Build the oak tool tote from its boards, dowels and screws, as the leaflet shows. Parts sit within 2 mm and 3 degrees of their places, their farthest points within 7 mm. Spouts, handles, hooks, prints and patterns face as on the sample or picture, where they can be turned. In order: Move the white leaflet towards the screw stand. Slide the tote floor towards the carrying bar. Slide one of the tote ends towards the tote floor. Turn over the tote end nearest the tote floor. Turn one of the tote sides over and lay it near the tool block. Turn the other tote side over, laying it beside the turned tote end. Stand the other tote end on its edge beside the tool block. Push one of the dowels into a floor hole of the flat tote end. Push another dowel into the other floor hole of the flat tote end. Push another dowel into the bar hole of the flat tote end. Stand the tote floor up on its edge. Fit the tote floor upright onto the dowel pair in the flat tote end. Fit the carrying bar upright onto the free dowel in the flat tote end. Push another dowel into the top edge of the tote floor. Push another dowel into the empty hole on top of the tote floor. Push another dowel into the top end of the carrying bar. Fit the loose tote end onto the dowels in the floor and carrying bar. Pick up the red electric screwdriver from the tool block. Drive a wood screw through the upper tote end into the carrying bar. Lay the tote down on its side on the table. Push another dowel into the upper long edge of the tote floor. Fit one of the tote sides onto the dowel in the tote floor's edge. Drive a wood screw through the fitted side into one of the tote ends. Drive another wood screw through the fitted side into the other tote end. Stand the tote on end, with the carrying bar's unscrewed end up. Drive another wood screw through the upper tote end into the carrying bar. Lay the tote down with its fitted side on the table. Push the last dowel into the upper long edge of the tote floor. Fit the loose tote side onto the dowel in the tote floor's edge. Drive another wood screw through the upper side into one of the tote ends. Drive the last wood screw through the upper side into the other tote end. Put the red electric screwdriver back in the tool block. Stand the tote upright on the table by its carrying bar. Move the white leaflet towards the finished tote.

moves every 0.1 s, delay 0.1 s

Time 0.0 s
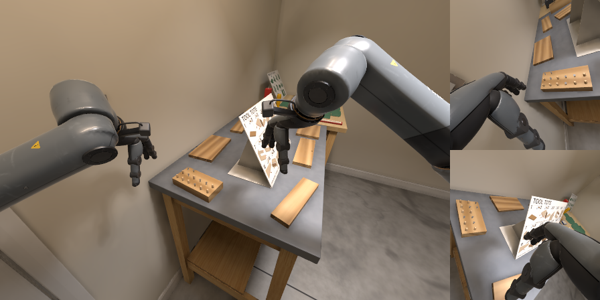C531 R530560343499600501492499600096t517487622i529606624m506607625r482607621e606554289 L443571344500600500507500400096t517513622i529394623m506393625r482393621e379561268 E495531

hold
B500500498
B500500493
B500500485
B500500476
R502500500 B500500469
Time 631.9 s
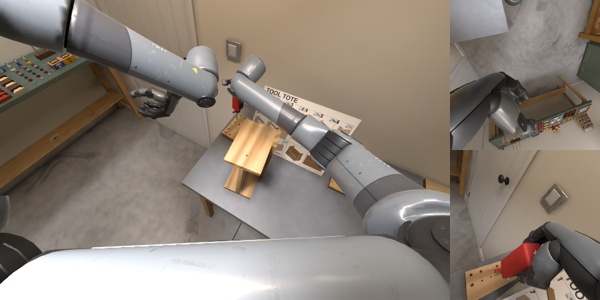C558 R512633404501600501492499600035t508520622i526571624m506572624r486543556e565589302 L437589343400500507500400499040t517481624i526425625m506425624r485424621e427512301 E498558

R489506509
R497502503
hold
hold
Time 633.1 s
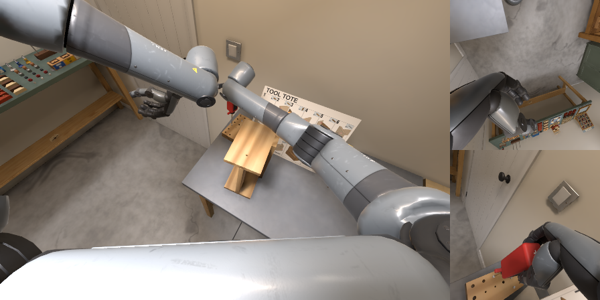C558 R507640408500600501494499600035t508520622i526571624m506572624r486543556e554587304 L437589343400500507500400500040t517481624i526425625m506425624r485424621e426512301 E498558

R500503499
R500503499
hold
hold
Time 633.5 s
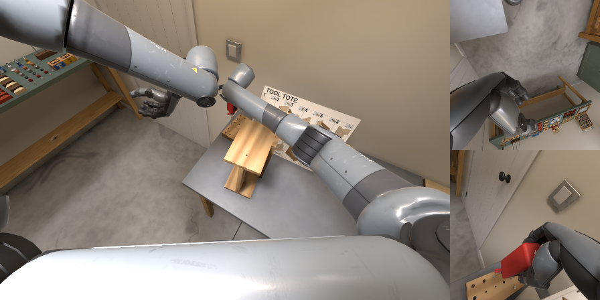C558 R507641409500600502494498600035t508520622i526571624m506572624r486543556e553588305 L437589344400500507500400499040t517481624i526425625m506425624r485424621e427512302 E498558

hold
hold
hold
R500497500
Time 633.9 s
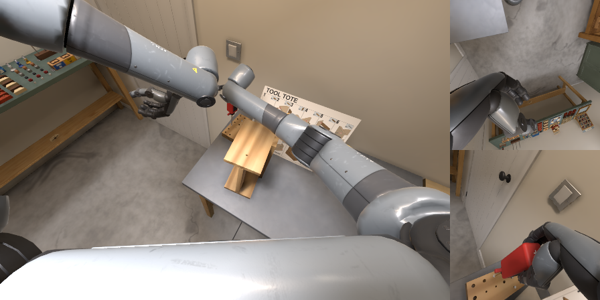C558 R507641408500600502494498600035t508520622i526571624m506572624r486543556e553588304 L437589343400500507500400499040t517481624i526425625m506425624r485424621e427512302 E498558

R500493500
R500487500 L500500500
R500484500
R500484499
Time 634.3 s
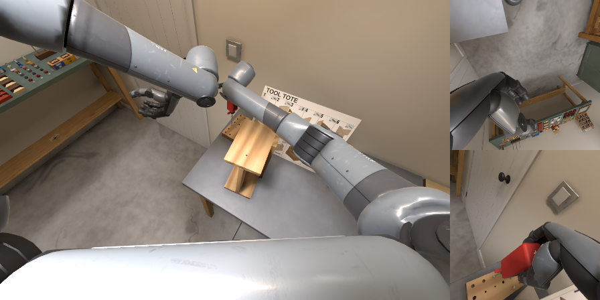C558 R507639408500600501494499600035t508520622i526571624m506572624r486543556e554587304 L437589343400500507500400500040t517481624i526425625m506425624r485424621e427512301 E498558

R499484499
R500484500
R500485500
R500490500
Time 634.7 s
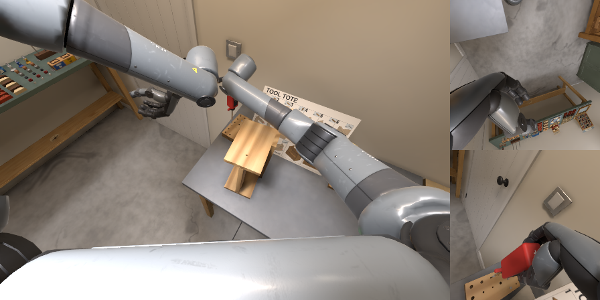C558 R507633408500600502494498600035t508520622i526571624m506572624r486543556e556586305 L437589343400500507500400499040t517481624i526425625m506425624r485424621e427512302 E498558

hold
hold
hold
R500485499e505494503
R500470499e508490505
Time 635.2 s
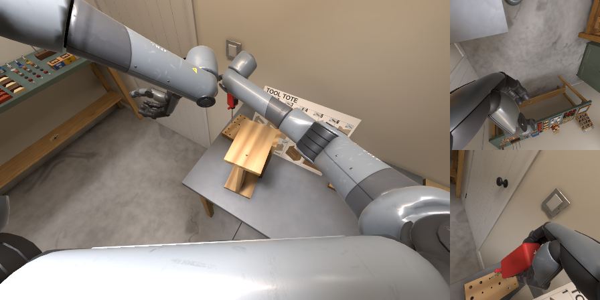C558 R507631408500600501494499600035t508520622i526571624m506572624r486543556e556586305 L437589343400500507500400499040t517481624i526425625m506425624r485424621e426512301 E498558

R502460497500499501500
R504459493499497502500
R508460486499494505500t508541485
R513463480499491507500
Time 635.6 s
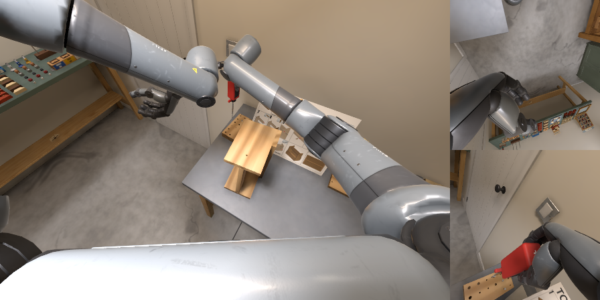C558 R508617407499600501492499600035t508520622i526571624m506572624r486543556e561582307 L437589343400500507500400500040t517481624i526425625m506425624r485424621e427512301 E498558

R516466477499489507500
R516466476498488508500
R516467475498487509500
R516467475498487509500
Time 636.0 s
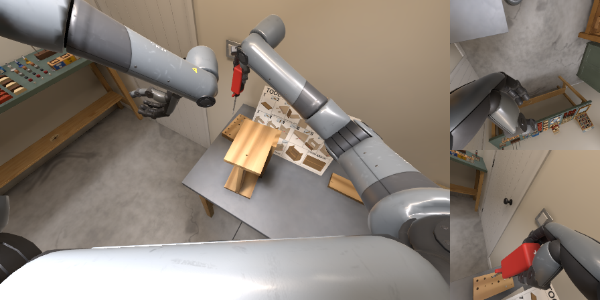C558 R513602398488599499477498597035t507520622i526571624m506572624r486543556e573583303 L437589343400500507500400499040t517481624i526425625m506425624r485424621e426512302 E498558

R516467475498487508500
R515467476498488508500e522495492
R516467476498488508500
R516467476498487509500
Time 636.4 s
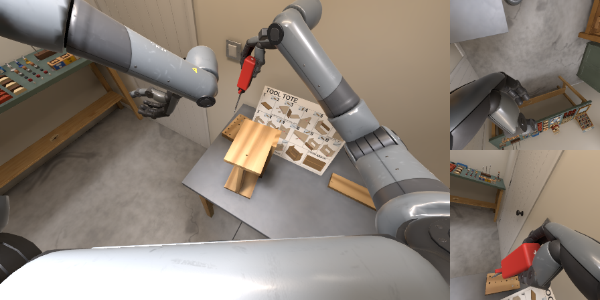C558 R520589387477597494460496591035t507520622i526571624m506572624r486543556e584583299 L437589343400500507500400499040t517481624i526425625m506425624r485424621e427512302 E498558

R516467475498487509500
R515467476498488509500
R515467476498488509500
R515468476498487508500
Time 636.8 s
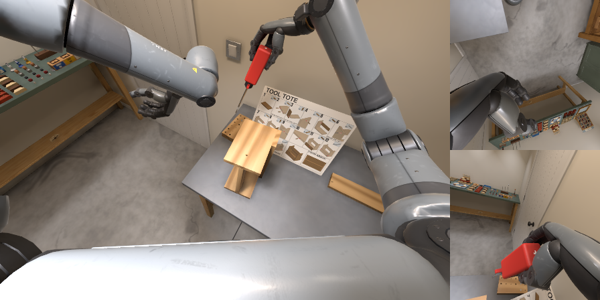C558 R526575377467594487444492583035t507520622i526571624m506572624r486543556e590581296 L437589343400500507500400499040t517481624i526425625m506425624r485424621e426512302 E498558

R515468476498487508500
R515467476498487508500
R512469474499487507500
R508472472501486505500
